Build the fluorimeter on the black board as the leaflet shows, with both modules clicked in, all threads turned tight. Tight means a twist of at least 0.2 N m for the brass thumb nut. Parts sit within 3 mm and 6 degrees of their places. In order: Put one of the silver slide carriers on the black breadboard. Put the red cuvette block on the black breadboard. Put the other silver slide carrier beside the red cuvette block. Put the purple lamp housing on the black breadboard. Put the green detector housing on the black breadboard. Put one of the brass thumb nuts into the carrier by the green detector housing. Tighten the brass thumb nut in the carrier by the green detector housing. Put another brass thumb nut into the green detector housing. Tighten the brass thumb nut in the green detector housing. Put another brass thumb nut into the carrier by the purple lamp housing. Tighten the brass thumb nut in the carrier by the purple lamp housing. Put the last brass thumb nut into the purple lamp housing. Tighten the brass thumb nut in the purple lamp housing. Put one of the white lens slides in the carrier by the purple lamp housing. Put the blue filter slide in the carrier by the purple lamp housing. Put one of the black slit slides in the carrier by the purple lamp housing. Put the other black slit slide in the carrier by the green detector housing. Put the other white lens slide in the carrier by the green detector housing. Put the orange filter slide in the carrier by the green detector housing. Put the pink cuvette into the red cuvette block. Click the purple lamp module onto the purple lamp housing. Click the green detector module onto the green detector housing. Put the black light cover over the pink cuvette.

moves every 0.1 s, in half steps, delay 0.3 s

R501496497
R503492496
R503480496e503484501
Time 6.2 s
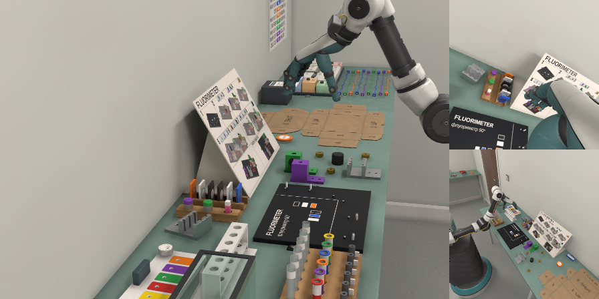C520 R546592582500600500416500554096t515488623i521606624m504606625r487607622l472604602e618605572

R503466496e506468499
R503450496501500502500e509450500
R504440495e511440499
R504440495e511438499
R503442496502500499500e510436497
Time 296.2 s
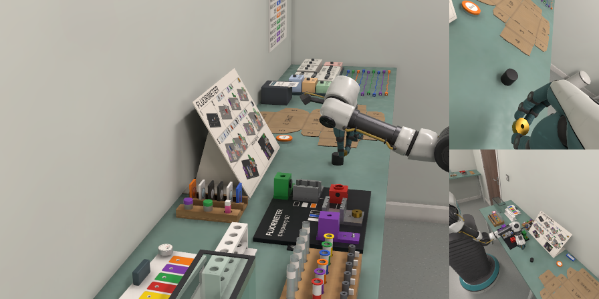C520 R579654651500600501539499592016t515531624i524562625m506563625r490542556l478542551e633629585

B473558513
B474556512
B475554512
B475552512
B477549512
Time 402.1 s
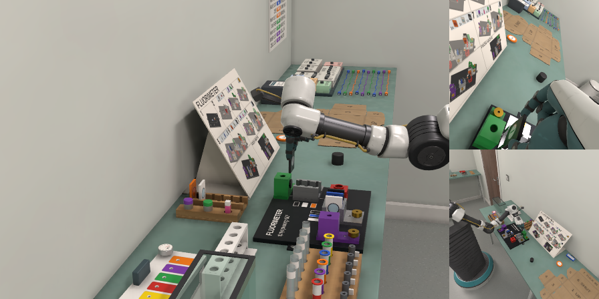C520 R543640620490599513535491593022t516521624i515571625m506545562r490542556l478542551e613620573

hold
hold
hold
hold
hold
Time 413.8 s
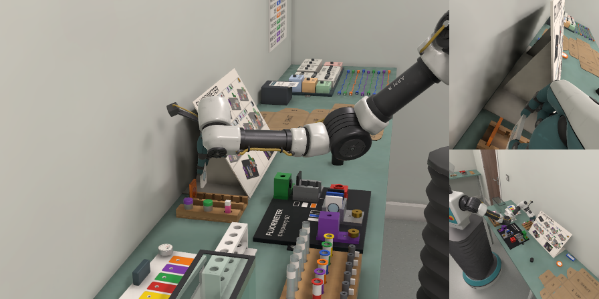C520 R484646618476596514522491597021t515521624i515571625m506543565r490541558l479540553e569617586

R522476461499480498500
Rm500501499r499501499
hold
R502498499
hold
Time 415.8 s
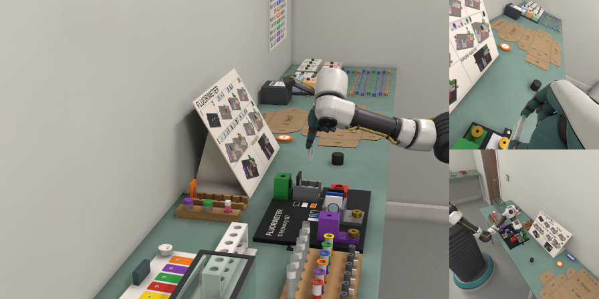C520 R555636631478596516533492594022t515521624i515571625m506545562r489542556l478541551e630623589

hold
hold
hold
hold
hold
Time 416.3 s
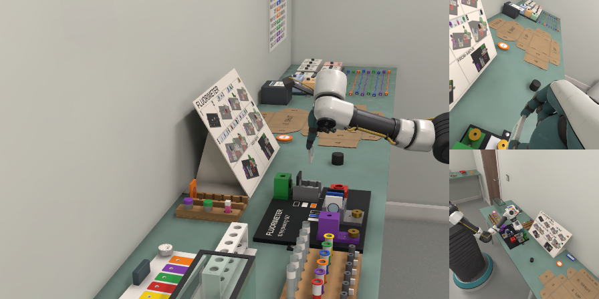C520 R555637632478596516533492594022t515521624i515571625m506545562r489542556l478541551e631623588

hold
hold
hold
hold
hold
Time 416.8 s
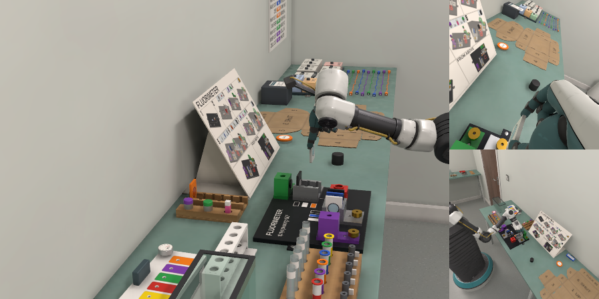C520 R555637632478596516533492594022t515521624i515571625m506545562r489542556l478541551e631623588

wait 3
R492510473
R483526448500498500500
R480546438
R485552451
R492540473
hold
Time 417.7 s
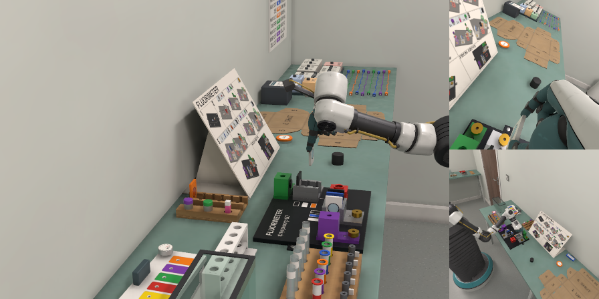C520 R554639628478596516533492594022t515521624i515571625m506545562r489542556l478541551e630625584

R502500499
hold
hold
R504502498497498504500
R504508500497498506500
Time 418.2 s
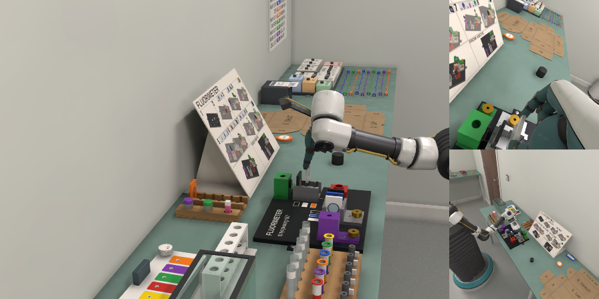C520 R551647621478596516532492594022t515521624i515571625m506545562r489542556l478541551e629628577

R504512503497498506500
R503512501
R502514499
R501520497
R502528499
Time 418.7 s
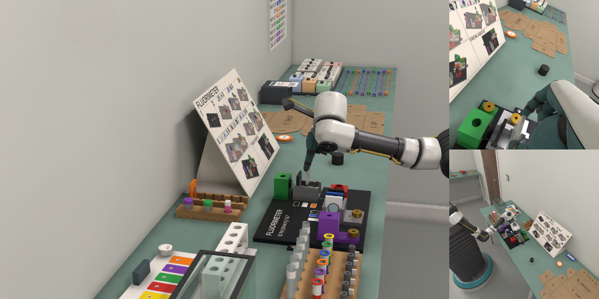C520 R552649622475596514532494595022t515521624i515571625m506545562r489542556l478541551e631629578

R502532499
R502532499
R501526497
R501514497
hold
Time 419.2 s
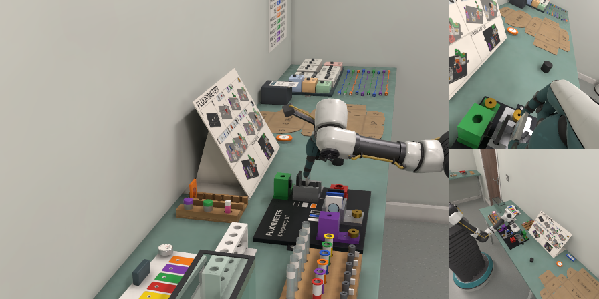C520 R552654622475596514532494595023t515520624i515571625m506545562r489542556l478541551e633629577

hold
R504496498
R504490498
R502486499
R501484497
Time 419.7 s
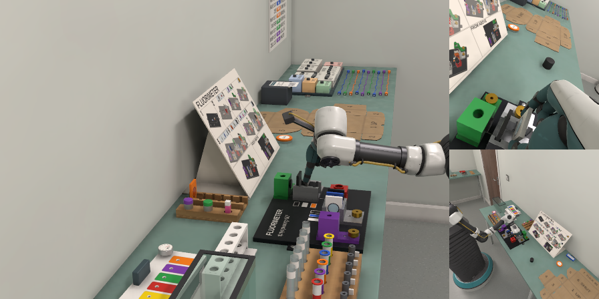C520 R552657622475596514532494595023t515520624i515571625m506545562r489542556l478541551e633630576

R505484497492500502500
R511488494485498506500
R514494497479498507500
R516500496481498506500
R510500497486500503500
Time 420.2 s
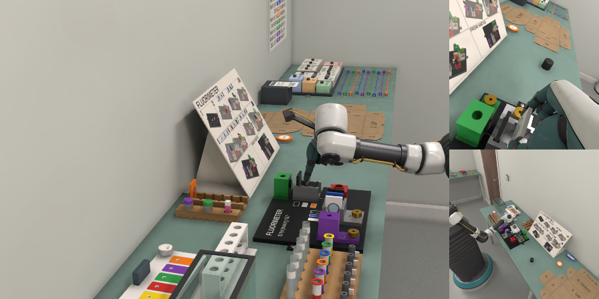C520 R552655622475596513532496595023t515520624i515571625m506545562r489542556l478541551e634630577

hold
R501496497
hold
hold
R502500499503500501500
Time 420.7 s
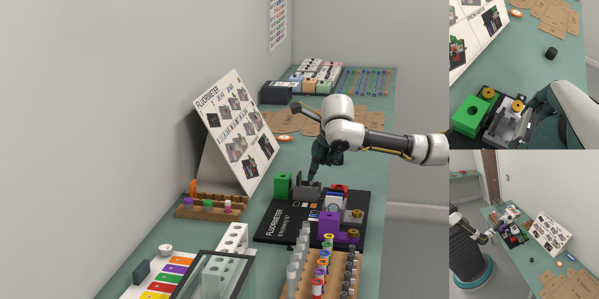C520 R554656621471596500531509595022t515520624i515571625m506545562r489542556l478541551e638628584

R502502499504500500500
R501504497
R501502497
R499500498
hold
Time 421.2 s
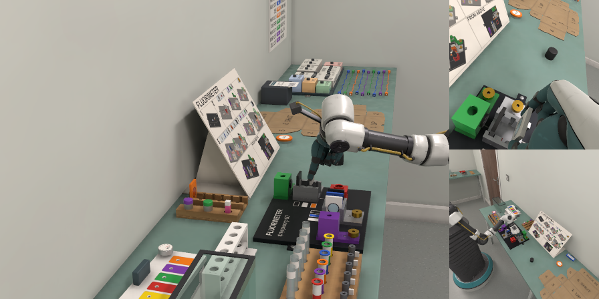C520 R554656621471596501531508595022t515520624i515571625m506545562r489542556l478541551e638628584

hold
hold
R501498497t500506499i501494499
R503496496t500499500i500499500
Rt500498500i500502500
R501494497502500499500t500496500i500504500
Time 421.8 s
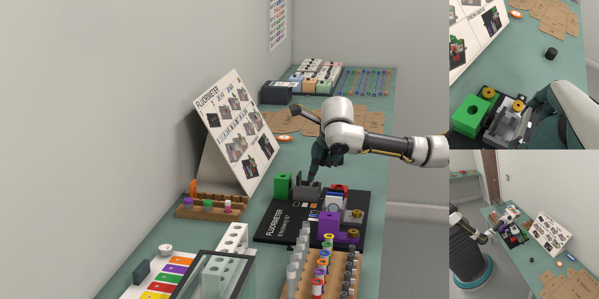C520 R554656621471596502531507595022t515520624i515571625m506545562r489542556l478541551e638629583

R499482498501500490500t500495500i500507500m500499503r500499502l500499501
R496468497503500480500t500497500m500499506r501497503l501497503
R495456498502500474500t500499500i500503500r500499506l501498505
R496460497502500474500m500500506r500499504
R498472496502500483500m500500506
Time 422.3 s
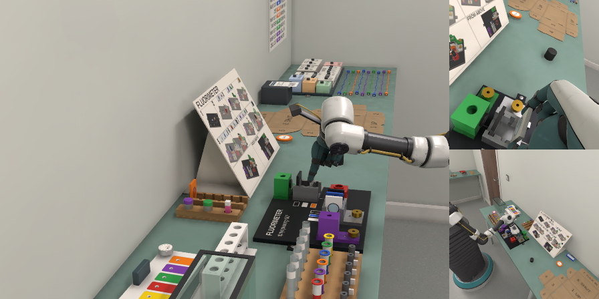C520 R554656621473596502531506595029t515516624i515575626m506545563r489542557l478541551e637629582

R501486497r500500502l500500502
Rm500500503r500500502
Rr500500502
Rr500500502l501500502
Rr500500502
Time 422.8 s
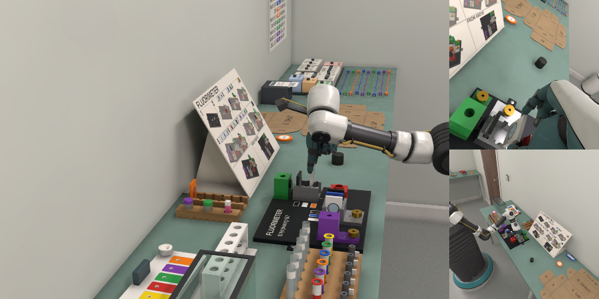C520 R554649621488599504531500595031t515515624i515578626m506544573r490540562l478539556e627626579

Rr500500502
Rt500505500i500495500l500500501
R500498500
Rt500505500i500495500
Rt500504500i500494500
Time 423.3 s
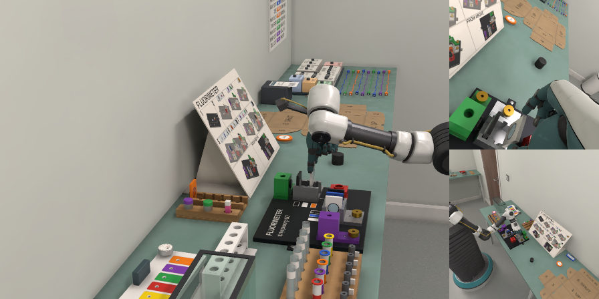C520 R554649621488599504531500595031t515515624i515578626m506544574r490540566l479539559e627626579

Rt500504500i500494500
Rt500501500i500498500
Rt500505499i501494499m500500499r500500499l500501499
Rt500510498i501490497m500500497r500500497l501500497
Rt500512498i501489497l501501497
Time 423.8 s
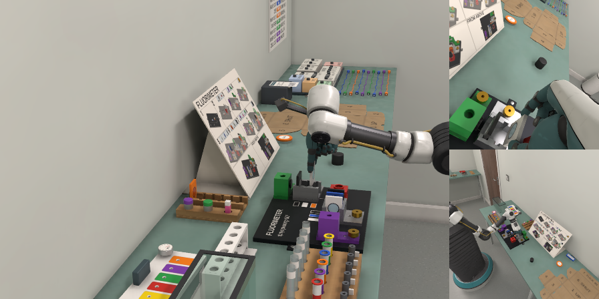C520 R554649621488599504531500595023t515520625i515572626m506544574r490540566l478539560e627626579

Rt501513498i501488498m500500497r500500497
Rm500500497r500500497l501501498
R503492496m500500497l500500498
R498490496504500498500m500500497r500500497l500500498
R491488496510500497500
